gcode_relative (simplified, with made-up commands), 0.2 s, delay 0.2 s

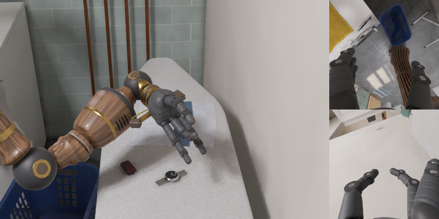R 449 -657 1089, -24 -97 1, 20 -6 -98, 25, tips 0 -22 145, 23 99 132, 0 21 147, -23 99 132. L 437 370 1169, 0 0 -100, 0 -100 0, 126, tips 0 76 145, 23 -74 147, 0 -74 147, -23 -74 147. Camera -300 -1264 1755, 62 57 -54, 67 -74 -1

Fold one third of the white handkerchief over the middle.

T1 G91 G1 X25.6 Y21.5 Z-22.9 A6.8 B-4.2 C-1.8 S25.7
T2 G91 G1 X1.1 Y-0.9 Z0.1
